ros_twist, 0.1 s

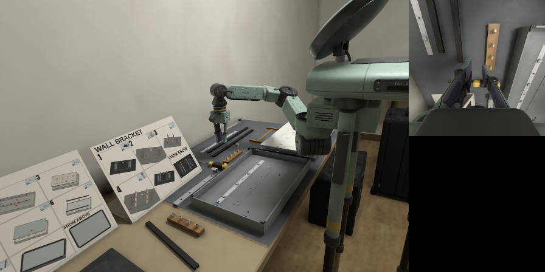R 661 -7 109, -1 1 -100, -100 0 1, 21. Base. Camera -1 938 548, 60 -73 -34, -79 -61 -9

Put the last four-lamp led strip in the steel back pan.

twist: {linear: {x: 0.187, y: -0.181, z: -0.012}, angular: {x: 0.00, y: 0.00, z: 0.00}}
gripper: {position: 0.021}
cmd_vel: {linear: {x: 0.000, y: 0.000}, angular: {z: 0.00}}
